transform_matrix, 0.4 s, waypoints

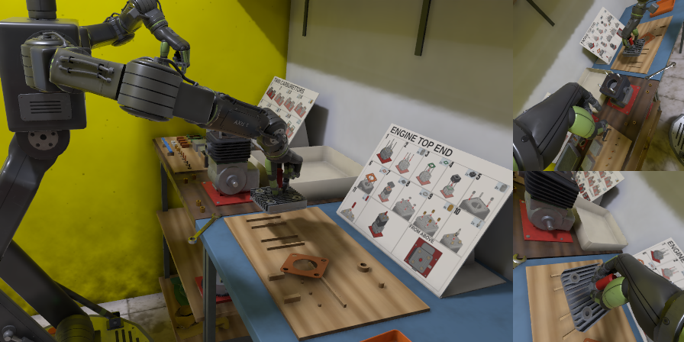R 536 -295 132, 6 4 -100, 71 70 7, 13, tips 13 31 124, 23 58 125, 5 60 126, -10 43 56, -22 42 50. L 364 132 354, 0 0 -100, -82 57 0, 10, tips 15 -29 124, 16 -65 125, 7 -44 74, -10 -41 66, -22 -39 60. Base. Camera 112 -1225 559, 34 87 -35, 94 -35 4
right matrix: -0.702 0.710 0.058 0.536 0.712 0.701 0.040 -0.295 -0.013 0.069 -0.998 0.132; gripper: 0.013; thumb: 0.013 0.031 0.124; index: 0.023 0.058 0.125; middle: 0.005 0.060 0.126; ring: -0.010 0.043 0.056; little: -0.022 0.042 0.050
left matrix: -0.569 -0.823 0.001 0.364 -0.823 0.569 0.002 0.132 -0.002 0.001 -1.000 0.354; gripper: 0.010; thumb: 0.015 -0.029 0.124; index: 0.016 -0.065 0.125; middle: 0.007 -0.044 0.074; ring: -0.010 -0.041 0.066; little: -0.022 -0.039 0.060
base: 0.000 0.000 0.000

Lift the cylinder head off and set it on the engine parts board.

right matrix: -0.702 0.709 0.061 0.535 0.712 0.701 0.039 -0.294 -0.015 0.071 -0.997 0.072; gripper: 0.000; thumb: 0.014 0.052 0.116; index: 0.022 0.049 0.122; middle: 0.005 0.047 0.119
left matrix: -0.569 -0.823 0.000 0.363 -0.823 0.569 0.001 0.132 -0.001 0.000 -1.000 0.354; index: 0.015 -0.065 0.125; middle: 0.006 -0.043 0.074; little: -0.021 -0.039 0.060
